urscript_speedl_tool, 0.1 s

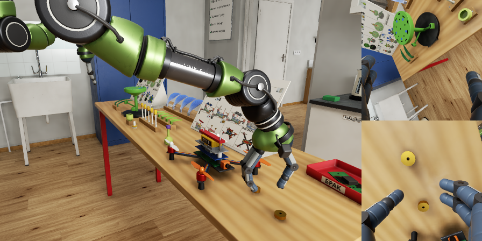R 203 303 516, -2 100 1, -100 -2 -6, 51, tips 0 -35 145, 12 33 146, -12 34 146. L -389 83 1196, 21 70 68, -21 72 -66, 126, tips 0 75 145, 12 -74 147, -12 -74 147. Base. Camera 1148, 0 27 96, 100 1 0

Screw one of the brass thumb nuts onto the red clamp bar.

speedl(in_tool([0.071, -0.033, 0.035, -0.03, 0.00, 0.09]), a=5) # right
rq_move(150) # right
set_thumb([0.000, 0.000, 0.000]) # right
set_index([0.000, 0.000, 0.000]) # right
set_middle([0.000, 0.000, 0.000]) # right
speedl(in_tool([0.000, 0.000, 0.000, 0.00, 0.00, 0.00]), a=5) # left
rq_move(0) # left
set_thumb([0.000, 0.000, 0.000]) # left
set_index([0.000, 0.000, 0.000]) # left
set_middle([0.000, 0.000, 0.000]) # left
set_base([0.000, 0.000, 0.00])
